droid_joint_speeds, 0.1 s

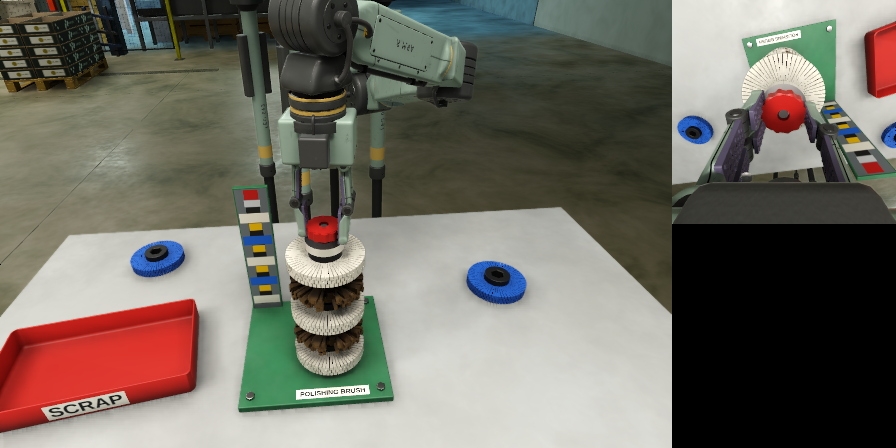R joints 11 107 77 64 79 108 143, 656 -426 266, 0 0 -100, -67 -74 0, 41. Torso joints 617. Base. Camera 1049 -675 563, -69 47 -54, 58 82 -3

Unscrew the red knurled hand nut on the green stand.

[-0.01, 0.07, 0.11, 0.00, -0.10, -0.06, -2.03, 0.73, 0.000, 0.000, 0.000, 0.00]
